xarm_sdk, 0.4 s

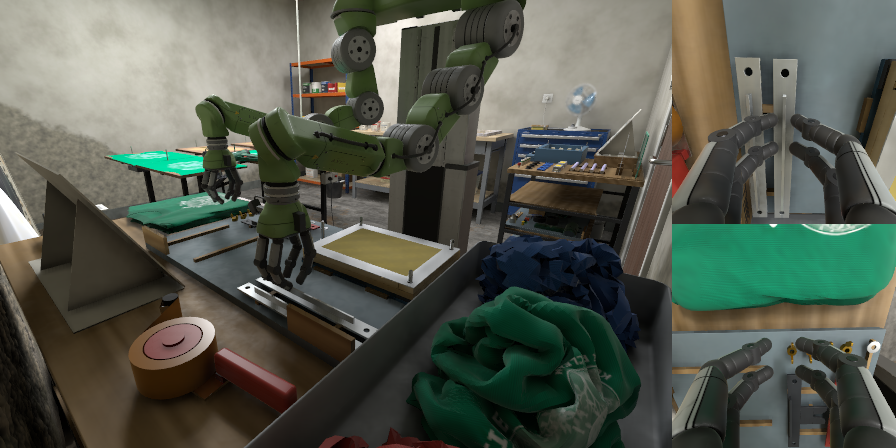R 441 -422 94, 0 0 -100, -100 -1 0, 25, tips 18 -21 147, 18 21 147, -18 21 147, -18 -21 147. L 611 66 59, 0 0 -100, -100 0 0, 13, tips 18 14 147, 18 -15 147, -18 -14 146, -18 14 146. Base. Camera 960 490 356, -71 -62 -33, -65 76 -1
right.set_servo_cartesian([440.8, -422.4, 94.3, 179.8, 0.1, -89.4])
right.set_gripper_position(172)
right.move_thumb(18.4, -20.7, 146.8)
right.move_index(18.4, 20.7, 146.6)
right.move_middle(-18.4, 21.0, 146.8)
right.move_ring(-18.4, -21.0, 146.8)
left.set_servo_cartesian([611.3, 66.2, 58.9, 179.9, -0.2, -89.9])
left.set_gripper_position(87)
left.move_thumb(18.4, 14.3, 146.7)
left.move_index(18.4, -14.5, 146.6)
left.move_middle(-18.4, -13.7, 146.2)
left.move_ring(-18.4, 14.3, 146.4)
base.move(0.0, 0.0, 0.0)

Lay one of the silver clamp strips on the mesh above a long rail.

right.move_thumb(18.4, -20.9, 146.8)
right.move_index(18.4, 21.4, 146.9)
right.move_middle(-18.4, 21.1, 147.1)
right.move_ring(-18.4, -21.2, 147.1)
left.set_servo_cartesian([611.3, 66.0, 44.8, 179.9, -0.2, -89.9])
left.set_gripper_position(0)
left.move_thumb(18.4, 5.9, 146.7)
left.move_index(18.4, -6.6, 146.7)
left.move_middle(-18.4, -7.5, 146.3)
left.move_ring(-18.4, 7.0, 146.5)
base.move(0.0, -0.1, 0.0)
